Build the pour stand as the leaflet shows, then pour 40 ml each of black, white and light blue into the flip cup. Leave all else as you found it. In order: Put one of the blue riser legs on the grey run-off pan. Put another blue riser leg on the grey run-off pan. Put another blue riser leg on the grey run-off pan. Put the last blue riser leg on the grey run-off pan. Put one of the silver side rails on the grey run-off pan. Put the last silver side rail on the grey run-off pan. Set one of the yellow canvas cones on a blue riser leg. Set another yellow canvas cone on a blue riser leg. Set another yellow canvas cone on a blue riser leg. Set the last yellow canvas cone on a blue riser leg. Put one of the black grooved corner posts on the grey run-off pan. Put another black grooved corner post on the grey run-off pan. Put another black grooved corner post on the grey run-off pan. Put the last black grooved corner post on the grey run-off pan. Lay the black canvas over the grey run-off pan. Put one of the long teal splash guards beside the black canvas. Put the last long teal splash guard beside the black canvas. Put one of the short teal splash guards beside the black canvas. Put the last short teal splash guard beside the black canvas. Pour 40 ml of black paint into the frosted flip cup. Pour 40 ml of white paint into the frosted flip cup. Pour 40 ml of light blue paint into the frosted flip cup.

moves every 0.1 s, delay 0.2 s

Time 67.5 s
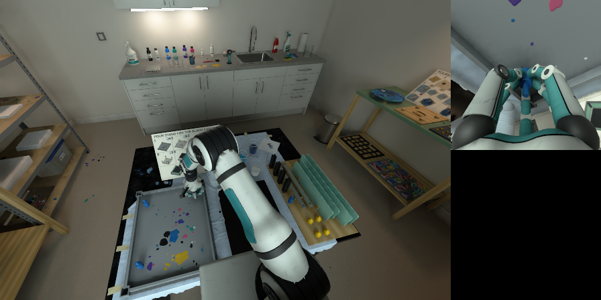C544 R457718387500600501476499597018t500483647i516494646m510514647r490513646l484495647e495577334

R502503498
R502502498
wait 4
R501499499500500500500
hold
hold
hold
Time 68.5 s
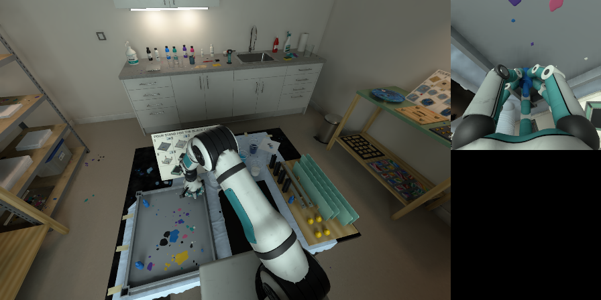C544 R457718386501600501476500597018t500483647i516495646m510514647r490514647l484495647e495577333

hold
Rt500510495i486504492m492488492r508489492l514504492
Rt500502499i498501499m498498499r502498499l503501499
Rt500499500i501500500m501500500r500501500l499500500
hold
Rt500499499m500500499r500500499l500500499
Ri500500499m500500499r500500499l500500499
Rt500498500i502499500m501502500r499501500l498499500
Rt500498500i502499500m501502500r499502500l498499500
R501495500t500499500i502499500m501501500r499501500
R501483500i501500500
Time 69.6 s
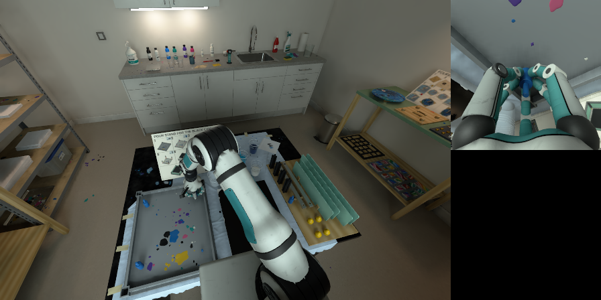C544 R457718386501600501476500597023t500481646i518494647m511516647r489516647l482494647e495577333

R502472500t500498500i502499500m502502500r498502500l497499500
R506466499t500494500i505498500m504504500r496505500l494498500
R517470498t500492500i507498500m505506500r495506500l493498500
R535480497500501500500
R550490496500502500500m502503500r498503500
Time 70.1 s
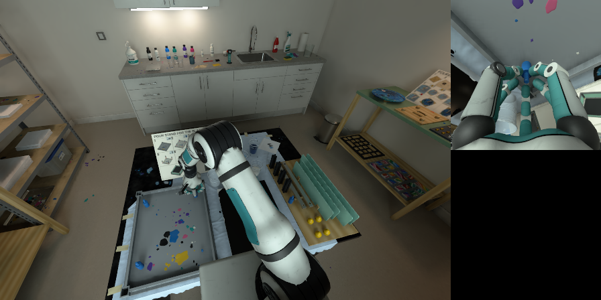C544 R458709386501600501476499597030t500477646i522493647m514519647r486518647l478493647e498570330

R556494496500502500500
R556494496500502500500
R555494495
R555494495500502500500
R556494495
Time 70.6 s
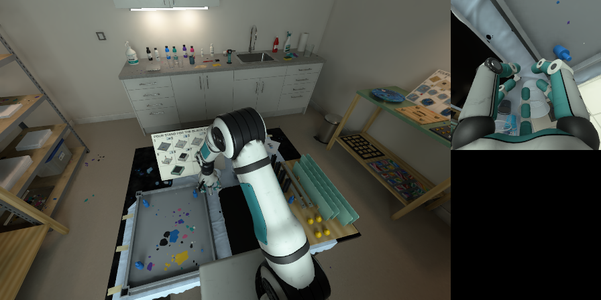C544 R482702385500600501479499598042t500471646i527491647m517523647r483523647l473491647e511559328

R556494495499502499500
R555494496
R555494496500502500500
R556494495
R556494495500502500500
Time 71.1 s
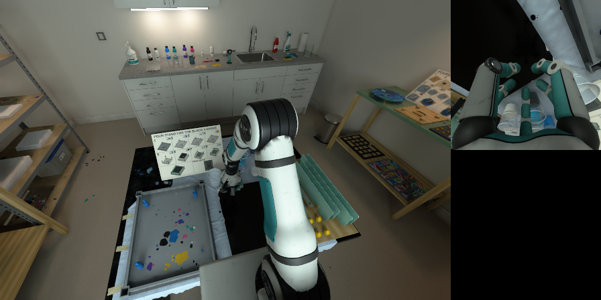C544 R511700383500600500482500598042t500471646i528491647m517523647r483523647l473491647e526553326

R556495495500502499500
R556494496500502499500
R555494496
R555494495500501499500
R555494495500502499500
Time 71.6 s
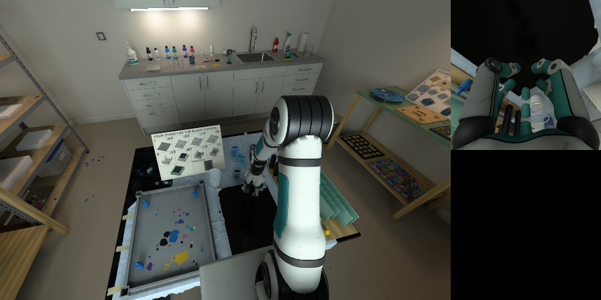C544 R540697381500600501485499599042t500471646i528491647m517523647r483523647l473491647e540549324

R555494495
R555495495500502500500
R556494496500502500500
R556494496500502499500
R551499495
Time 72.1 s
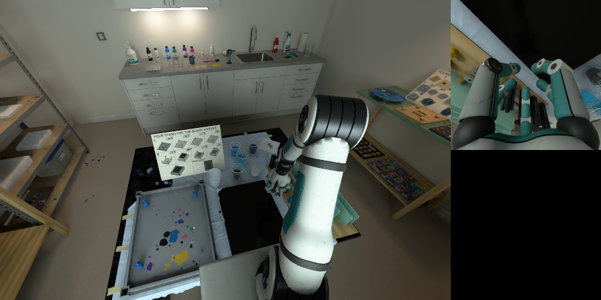C544 R569694379499600501488499599042t500471646i528491647m517523647r483523647l473491647e554549321

R541512496500501499500
R528521497
R514520499
R504514499
R499507499
